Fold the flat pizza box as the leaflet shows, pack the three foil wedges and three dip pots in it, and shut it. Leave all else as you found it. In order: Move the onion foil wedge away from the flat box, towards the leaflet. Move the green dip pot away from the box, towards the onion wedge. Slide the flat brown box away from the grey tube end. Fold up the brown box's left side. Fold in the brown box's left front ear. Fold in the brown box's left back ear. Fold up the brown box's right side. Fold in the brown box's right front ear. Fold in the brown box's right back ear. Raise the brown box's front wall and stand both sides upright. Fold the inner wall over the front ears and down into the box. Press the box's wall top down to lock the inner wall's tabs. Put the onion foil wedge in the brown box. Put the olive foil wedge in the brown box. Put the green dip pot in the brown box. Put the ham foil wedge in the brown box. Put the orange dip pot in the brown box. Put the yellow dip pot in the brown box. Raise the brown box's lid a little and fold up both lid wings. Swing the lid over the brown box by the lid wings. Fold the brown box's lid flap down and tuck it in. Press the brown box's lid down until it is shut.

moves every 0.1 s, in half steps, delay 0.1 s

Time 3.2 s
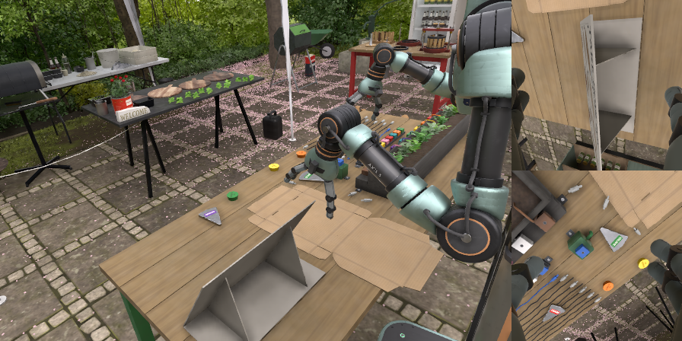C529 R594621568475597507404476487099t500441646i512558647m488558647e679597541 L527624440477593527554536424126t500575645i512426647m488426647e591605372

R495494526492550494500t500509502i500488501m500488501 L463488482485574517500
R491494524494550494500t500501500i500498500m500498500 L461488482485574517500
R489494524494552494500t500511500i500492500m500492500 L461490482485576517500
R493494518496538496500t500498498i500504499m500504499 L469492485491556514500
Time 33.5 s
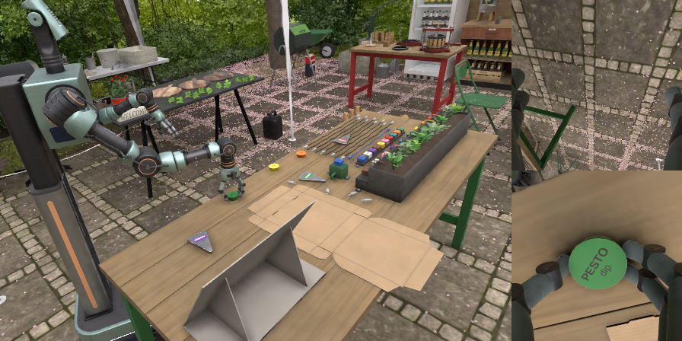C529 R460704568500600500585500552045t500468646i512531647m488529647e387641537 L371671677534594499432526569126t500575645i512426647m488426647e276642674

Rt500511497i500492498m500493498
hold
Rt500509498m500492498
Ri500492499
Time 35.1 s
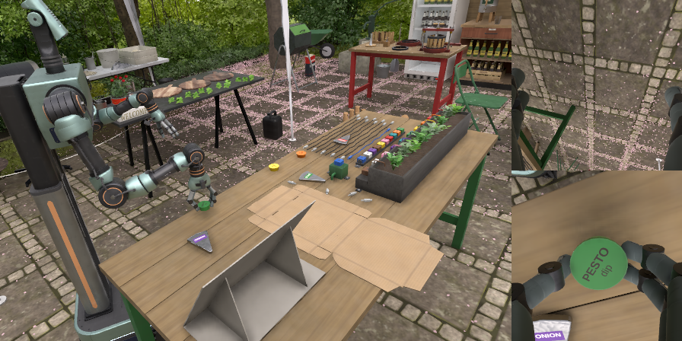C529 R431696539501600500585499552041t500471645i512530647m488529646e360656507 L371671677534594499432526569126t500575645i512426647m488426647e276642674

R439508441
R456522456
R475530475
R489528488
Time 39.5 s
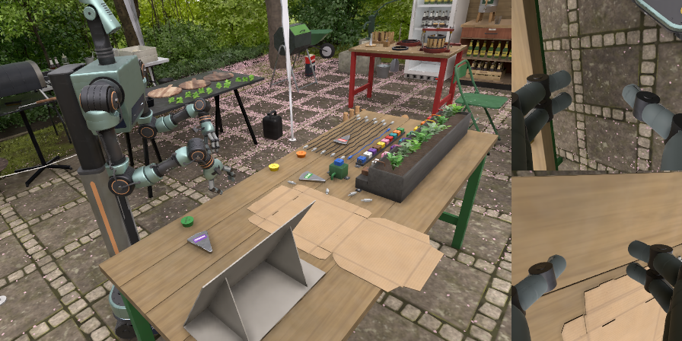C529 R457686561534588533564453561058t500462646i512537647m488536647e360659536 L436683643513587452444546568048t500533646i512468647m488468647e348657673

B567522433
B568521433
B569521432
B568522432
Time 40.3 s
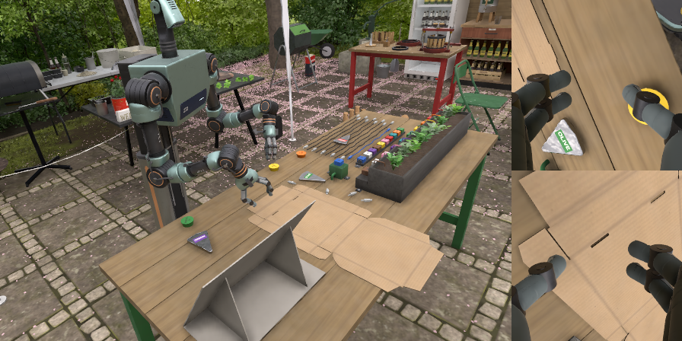C529 R494686531544588516583453531058t500462646i512537647m488536647e396659547 L508683614493587451476546585048t500533646i512468647m488468647e439657678

B558519442
B554518446
B550517450
B545515455
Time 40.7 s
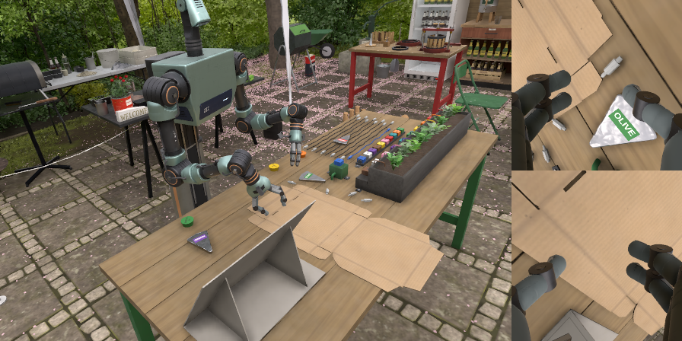C529 R506686514546588509587453516058t500462646i512537647m488536647e412659547 L534683594485587453491546588048t500533646i512468647m488468647e477657668

B539513461
B534512465
L496498500 B528510471
B522508478
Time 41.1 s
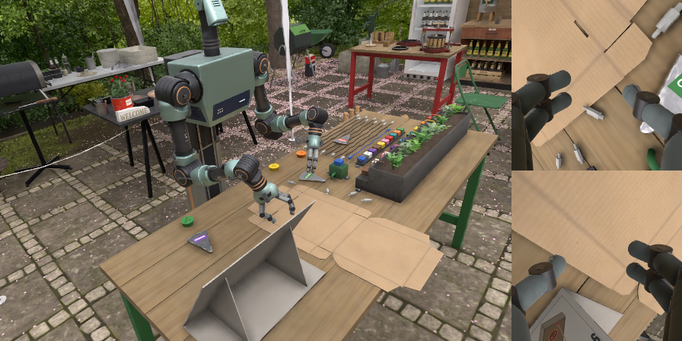C529 R511686502547588503588453506058t500462646i512537647m488536647e423659546 L548683578479587455501546589048t500533646i512468647m488468647e503657658

B515506485
B508504491
hold
hold
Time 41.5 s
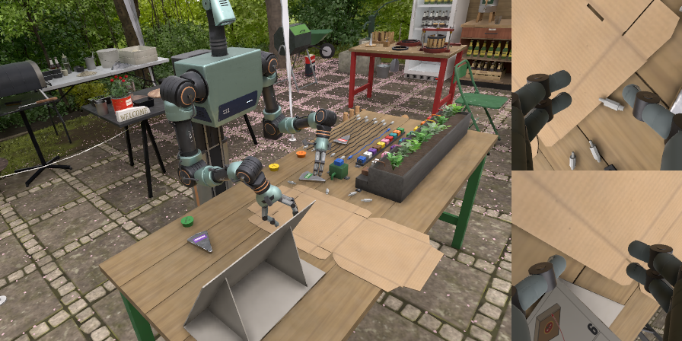C529 R513686497547588501588453502058t500462646i512537647m488536647e427659545 L553684572478587456505546589048t500533646i512468647m488468647e513657652

hold
hold
hold
L511528514500498500500
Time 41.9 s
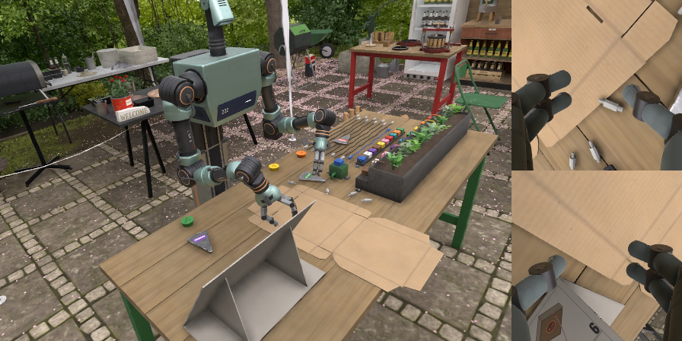C529 R513686498547588501588453502058t500462646i512537647m488536647e427659545 L553683572478587456505546589048t500533646i512468647m488468647e513657652

L515552527
L509538522500498500500
L502512510
hold
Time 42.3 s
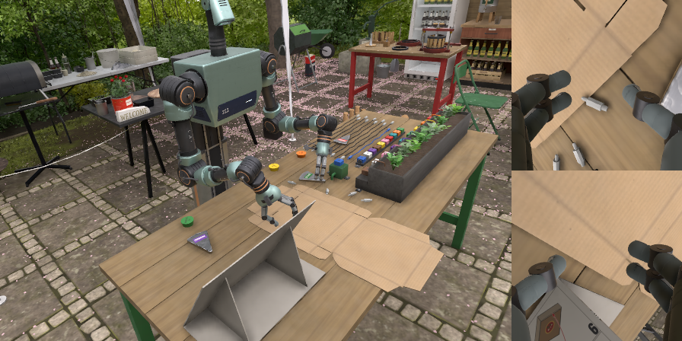C529 R513686498547588501588453502058t500462646i512537647m488536647e427659545 L555691576478587456504546589048t500533646i512468647m488468647e514655658

hold
hold
L498498500
hold
L496498498
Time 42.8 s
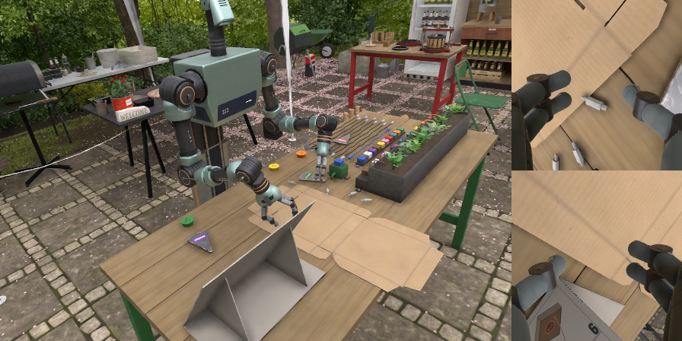C529 R513686497547588501588453502058t500462646i512537647m488536647e427659545 L556691576478587456504546589048t500533646i512468647m488468647e514655658

hold
hold
hold
L488524493
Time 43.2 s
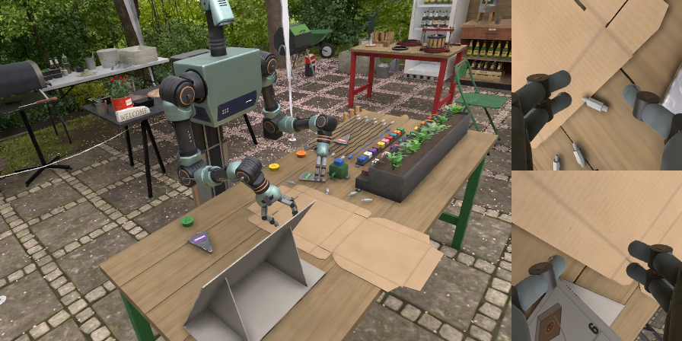C529 R513686497547588501588453502058t500462646i512537647m488536647e427659545 L555691575478587456504546589048t500533646i512468647m488468647e513655657

L477546485500502498500
L479546487
L488534491
L485518487
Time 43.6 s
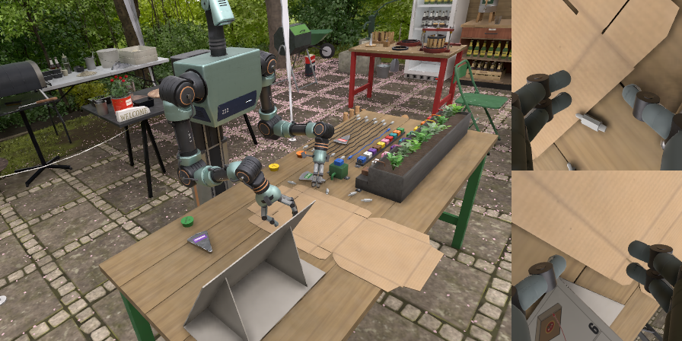C529 R513686497547588501588453502058t500462646i512537647m488536647e427659545 L552700573478587456505546589048t500533646i512468647m488468647e507657653

L479506481
L475504475
L473504473t500503501
L473504471t500504501
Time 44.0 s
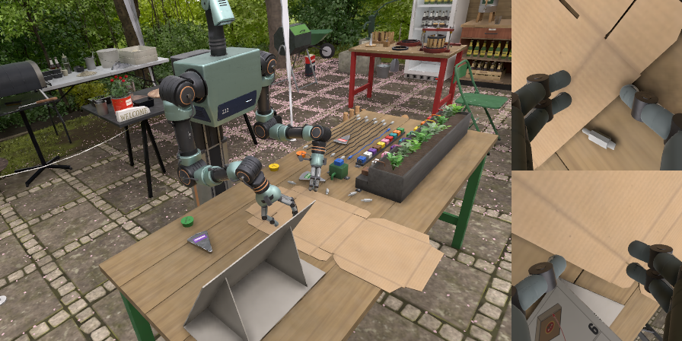C529 R513686498547588501588453502058t500462646i512537647m488536647e427659545 L548701569479587456505546589046t500531645i512468647m488468647e501658647

L473504475498500502500
L481504483t500505501
hold
Lt500505502
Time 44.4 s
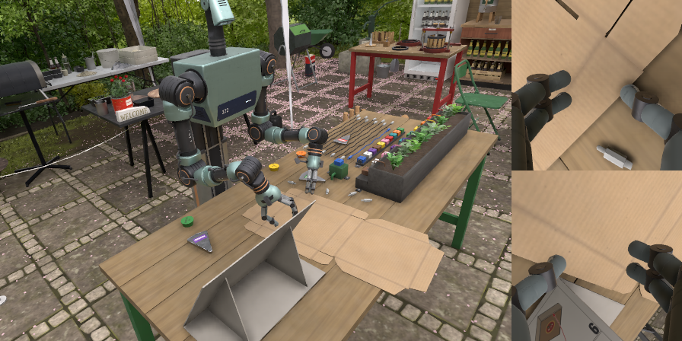C529 R513686497547588501588453502058t500462646i512537647m488536647e427659545 L544700564479587456505546589046t500532645i512468647m488468647e495659640

Lt500505502
R504498496500502500500 L498502500t500506502
R529498475500512504500 L504486502
R556498454498522508500 L514466501t500506501
R570496443498524508500 L532452489498502498500t500501500
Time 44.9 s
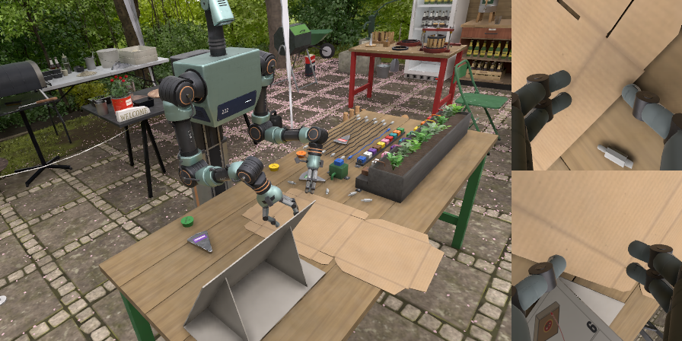C529 R515686495546589500589454498058t500462646i512537647m488536647e431659544 L544699564478587456505546589050t500535646i512468647m488468647e496659640

R571496441498526508500 L543450470498504496500t500497499
R568496443496526508500 L556464446498506492500
R566496443496524508500 L567482427495510486500
R562500449496518508500 L573492421495512484500
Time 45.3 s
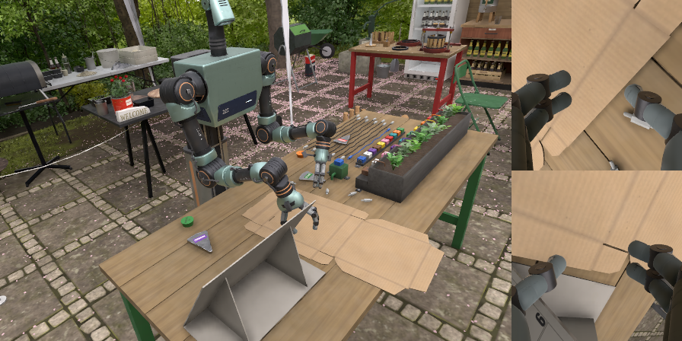C529 R531686482539592490590460482058t500462646i512537647m488536647e450656536 L554690558480587455509547588050t500535646i512468647m488468647e506659632

R556504454494512508500 L576494417495514482500
R550510462490506506500 L576496417495514482500
R547512466490502506500 L577496419495512482500
R545512468490500506500 L575496421495512482500
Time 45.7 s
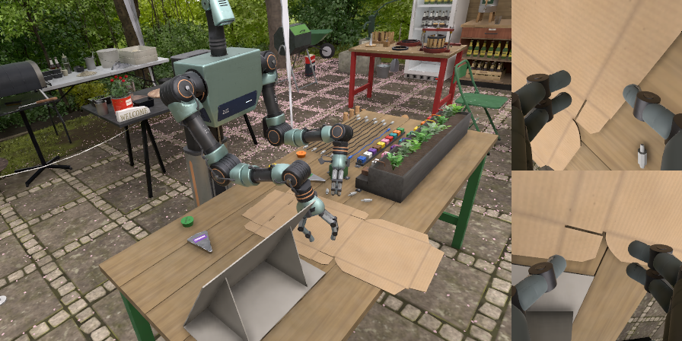C529 R542687472532593484590465474058t500462646i512537647m488536647e463649529 L568690541485588454522548585049t500534646i512468647m488468647e519655615

R545512468490500506500 L575494419495514482500
R545514468490500506500 L575496419495512482500
R543514470490500506500 L569500423493512482500
R529522479 L548520448495508488500
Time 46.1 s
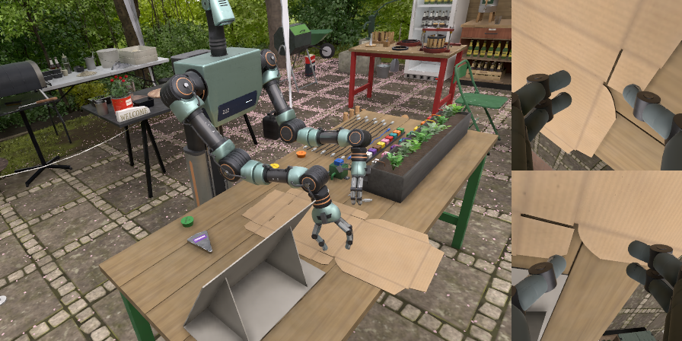C529 R553691463526594477592469477058t500462646i512537647m488536647e473641522 L587689521492588453538547580049t500534646i512468647m488468647e532645601

R514528491496500500500 L523536477498502494500
R502518498 L508526494498500496500
hold
L496498502
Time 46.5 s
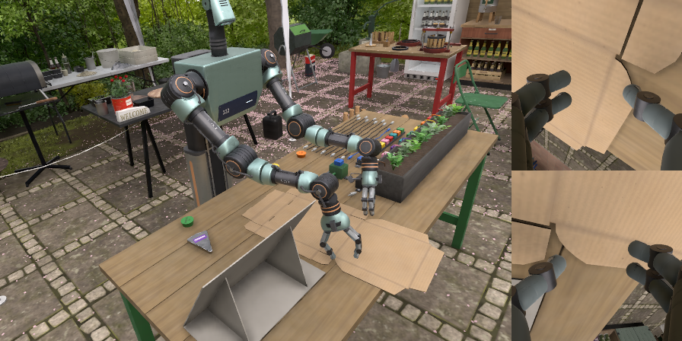C529 R558696460524593474593470478058t500462646i512537647m488536647e477637519 L594695513495587451543546577049t500534646i512468647m488468647e539639596

L496500502
R498500500
hold
hold
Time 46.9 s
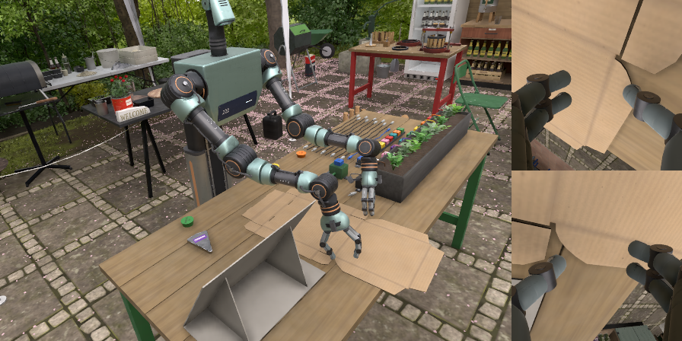C529 R558696460525593474593469478058t500462646i512537647m488536647e477637519 L594695513495587451544546577049t500534646i512468647m488468647e538639596

R498496502 L498498504
hold
hold
hold
R498508502 L498508502
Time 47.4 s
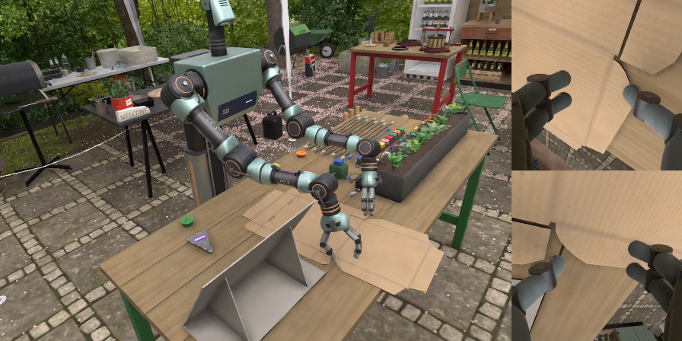C529 R558696459525593474593469478058t500462646i512537647m488536647e477637519 L594695513495587451543546577049t500534646i512468647m488468647e538639596

R496520504 L498520502
R496524504500500502500 L496524502
R496522504 L496522502
R498512502
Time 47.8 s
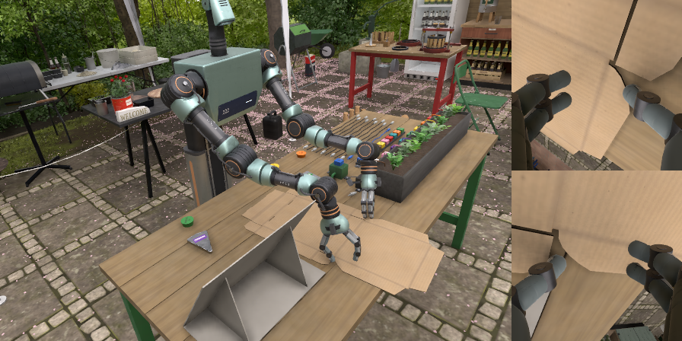C529 R558700460524593474593470478058t500462646i512537647m488536647e477637519 L594698513495587451543546577049t500534646i512468647m488468647e539639596

L498504502
hold
hold
B497500500
